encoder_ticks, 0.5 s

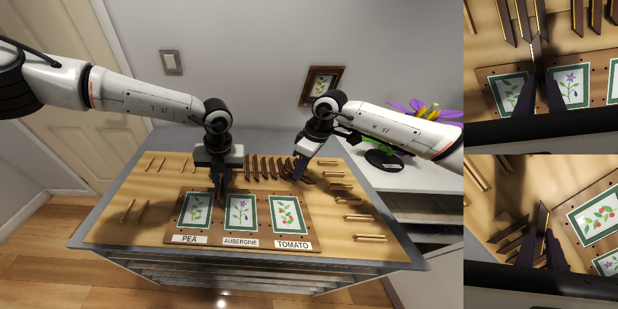R joints 83 40 -83 87 -96 92 -1, 519 -218 74, 1 0 -100, -75 66 -1, 19. L joints 110 16 -118 95 -72 67 71, 451 49 77, 1 -1 -100, -1 -100 1, 19. Torso joints 386. Base. Head 3 43. Camera 153 4 500, 73 3 -68, 4 -100 0
2997,2499,1099,3043,960,3096,2037,19,3300,2226,705,3130,1231,2806,2851,19,386,0,0,2048,2077,2537

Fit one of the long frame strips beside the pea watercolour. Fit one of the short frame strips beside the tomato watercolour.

2986,2483,1089,3177,958,3092,1763,8,3331,2290,668,3317,1175,2754,2965,8,386,0,0,2048,2077,2537
